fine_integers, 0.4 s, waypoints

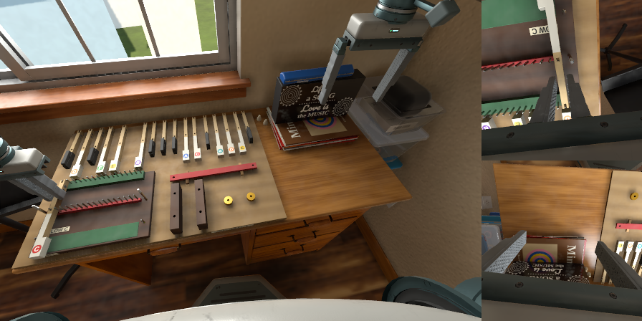R 527 -309 281, 0 0 -100, 0 100 0, 128. L 438 496 65, 0 0 -100, -11 99 0, 19. Base. Camera 128 -6 574, 61 -5 -79, -8 -100 0
52666,-30887,28108,-6,-31397,7,12800,43756,49640,6535,-1709,31340,72,1932,0,0,0

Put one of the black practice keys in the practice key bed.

52672,-30883,28110,-6,-31395,15,12800,44816,49912,8620,-1714,31321,84,1932,1,1,2
